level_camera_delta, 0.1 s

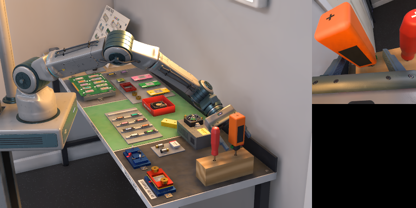R 253 815 1494, 50 55 -67, -87 31 -39, 82. Base. Camera 943, -1 41 91, 100 3 0

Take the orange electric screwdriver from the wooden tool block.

R502472495494497513500 B500500500
